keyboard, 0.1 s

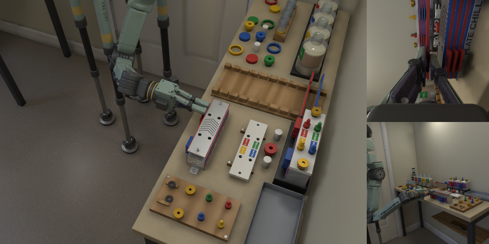R 51 814 697, 92 5 -39, -5 100 2, 4. Base. Camera 889, -1 78 62, 100 1 0

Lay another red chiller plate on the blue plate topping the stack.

> f3 i1 j1 x4
